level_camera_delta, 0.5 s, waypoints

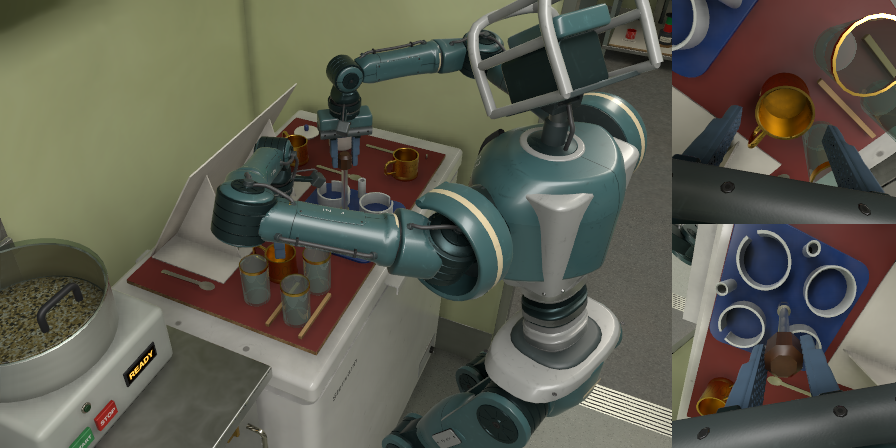R 13 821 1231, 0 100 1, -98 0 -18, 33. L -123 898 1057, 0 100 -1, 7 -1 -100, 80. Base. Camera 1007, 0 63 78, 100 1 0

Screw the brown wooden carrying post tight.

R501499499500616499494 L500500500 B500500500
